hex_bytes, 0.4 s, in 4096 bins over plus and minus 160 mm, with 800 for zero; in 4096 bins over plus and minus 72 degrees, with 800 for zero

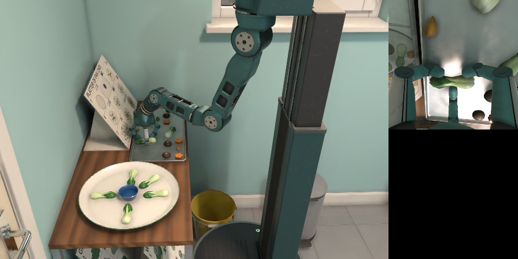R -204 933 1373, -1 100 0, 95 1 -32, 39, tips 0 -27 136, 23 13 137, -25 14 137. Base. Camera 935, 0 54 84, 100 -1 0

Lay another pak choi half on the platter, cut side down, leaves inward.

800800800800800800CD180084C7FE7BD7D67FE7F47FE7FD800800800
